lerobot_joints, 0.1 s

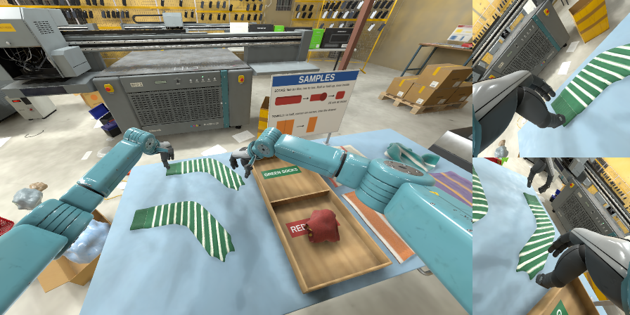R joints 78 18 -82 74 62 -51 17, 592 -18 909, 0 0 -100, 75 66 -1, 54, tips 15 12 124, 21 82 125, 4 82 125. L joints 57 28 -37 64 32 -64 24, 665 303 890, -1 -1 -100, -100 -10 1, 44, tips 15 -17 125, 21 -76 125, 5 -77 125. Torso joints 322. Base. Head 0 42. Camera 147 0 1384, 74 0 -67, 0 -100 0
{"right_j1.pos": 77.8, "right_j2.pos": 18.3, "right_j3.pos": -82.3, "right_j4.pos": 73.7, "right_j5.pos": 62.3, "right_j6.pos": -51.1, "right_j7.pos": 17.1, "right_grip.pos": 57, "right_thumb_x.pos": 15.3, "right_thumb_y.pos": 12.3, "right_thumb_z.pos": 124.2, "right_index_x.pos": 21.1, "right_index_y.pos": 81.8, "right_index_z.pos": 125.1, "right_middle_x.pos": 4.1, "right_middle_y.pos": 81.7, "right_middle_z.pos": 125.2, "left_j1.pos": 57.2, "left_j2.pos": 28.2, "left_j3.pos": -37.4, "left_j4.pos": 64.3, "left_j5.pos": 31.8, "left_j6.pos": -64.4, "left_j7.pos": 24.1, "left_grip.pos": 46, "left_thumb_x.pos": 15.3, "left_thumb_y.pos": -17.1, "left_thumb_z.pos": 124.8, "left_index_x.pos": 21.4, "left_index_y.pos": -76.3, "left_index_z.pos": 125.5, "left_middle_x.pos": 4.5, "left_middle_y.pos": -76.6, "left_middle_z.pos": 125.2, "t1.pos": 321.7, "forward.pos": 0.0, "left.pos": 0.0, "turn_left.pos": 0.0, "pan.pos": -0.1, "tilt.pos": 42.1}

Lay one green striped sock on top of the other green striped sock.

{"right_j1.pos": 76.0, "right_j2.pos": 12.7, "right_j3.pos": -84.5, "right_j4.pos": 64.3, "right_j5.pos": 63.7, "right_j6.pos": -45.8, "right_j7.pos": 12.7, "right_grip.pos": 57, "right_thumb_x.pos": 15.6, "right_thumb_y.pos": 11.6, "right_thumb_z.pos": 124.3, "right_index_x.pos": 20.9, "right_index_y.pos": 81.5, "right_index_z.pos": 125.3, "right_middle_x.pos": 4.1, "right_middle_y.pos": 81.3, "right_middle_z.pos": 125.4, "left_j1.pos": 58.3, "left_j2.pos": 24.6, "left_j3.pos": -38.2, "left_j4.pos": 56.8, "left_j5.pos": 27.1, "left_j6.pos": -60.8, "left_j7.pos": 27.9, "left_grip.pos": 46, "left_thumb_x.pos": 15.2, "left_thumb_y.pos": -17.4, "left_thumb_z.pos": 124.8, "left_index_x.pos": 21.4, "left_index_y.pos": -76.1, "left_index_z.pos": 125.5, "left_middle_x.pos": 4.5, "left_middle_y.pos": -76.5, "left_middle_z.pos": 125.2, "t1.pos": 321.9, "forward.pos": -0.2, "left.pos": 0.1, "turn_left.pos": 0.0, "pan.pos": 0.0, "tilt.pos": 42.0}
